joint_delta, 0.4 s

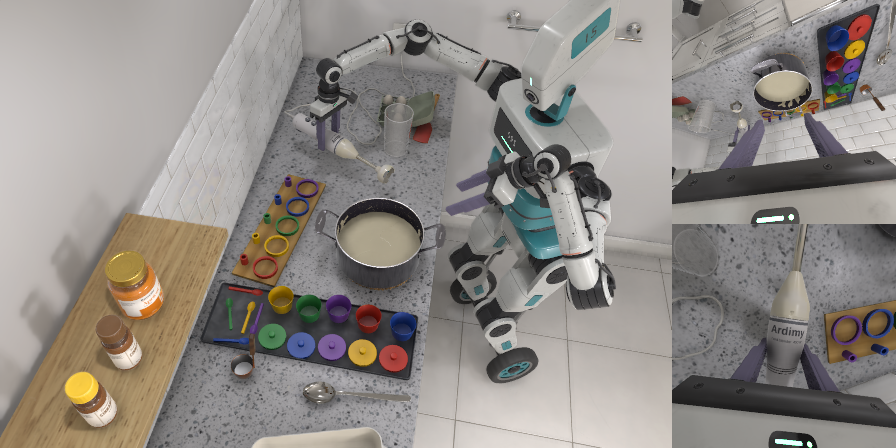R joints 113 40 -123 62 118 -80 68, 588 -344 997, 5 9 -99, 80 59 9, 58. L joints 97 61 -37 118 106 -100 25, 402 206 1257, 52 -43 -74, 64 77 0, 75. Torso joints 364. Base. Camera 924 1051 2320, -16 -61 -77, -97 26 -1

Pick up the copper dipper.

R413456509350523459461490 L500502501501502500500500 B500500500
